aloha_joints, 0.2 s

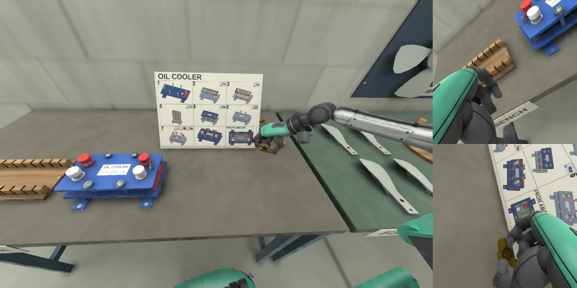R joints 80 88 -81 115 97 -47 -19, 460 -309 910, 1 -1 -100, 75 66 0, 6, tips 17 31 107, 19 60 108, 7 44 63, -10 42 56, -22 42 51. L joints -22 38 65 131 76 -96 -15, 300 463 979, 0 0 -100, -99 17 0, 27, tips 16 -18 107, 16 -76 108, 7 -43 74, -10 -40 66, -22 -39 60. Torso joints 240. Base. Head -15 36. Camera 140 -22 1297, 70 -21 -68, -26 -97 3
[-0.383, 0.670, 1.137, 2.278, 1.323, -1.673, -0.264, 0.28, 0.016, -0.018, 0.107, 0.016, -0.076, 0.108, 0.007, -0.043, 0.074, -0.010, -0.040, 0.066, -0.022, -0.039, 0.060, 1.392, 1.527, -1.413, 2.001, 1.691, -0.817, -0.336, 0.06, 0.017, 0.031, 0.107, 0.019, 0.060, 0.108, 0.007, 0.044, 0.063, -0.010, 0.042, 0.056, -0.022, 0.042, 0.051, 0.240, 0.000, 0.000, 0.000, -0.263, 0.629]

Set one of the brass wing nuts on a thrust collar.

[-0.383, 0.670, 1.137, 2.277, 1.323, -1.673, -0.265, 0.29, 0.016, -0.018, 0.107, 0.016, -0.076, 0.108, 0.007, -0.043, 0.074, -0.010, -0.040, 0.065, -0.022, -0.039, 0.060, 1.468, 1.451, -1.394, 2.121, 1.566, -0.892, -0.086, 0.00, 0.018, 0.039, 0.103, 0.020, 0.051, 0.103, 0.007, 0.044, 0.063, -0.010, 0.042, 0.057, -0.021, 0.041, 0.051, 0.240, 0.000, 0.000, -0.001, -0.263, 0.629]
